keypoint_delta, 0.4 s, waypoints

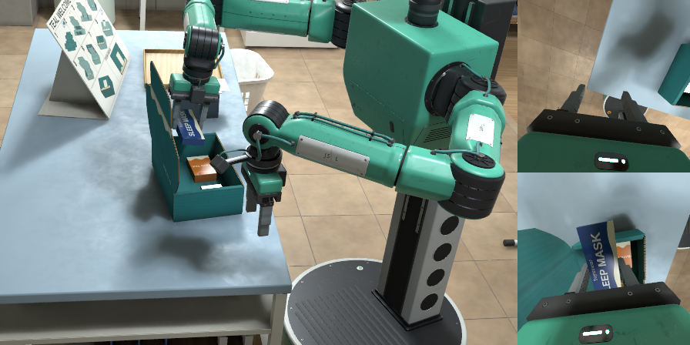R -104 866 1560, -14 99 -4, 95 14 28, 52. L 64 850 1175, 0 100 0, -29 0 96, 70. Camera 993, 4 54 84, 100 -8 0

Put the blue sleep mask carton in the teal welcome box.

R523513410504499498486499496 L500500500
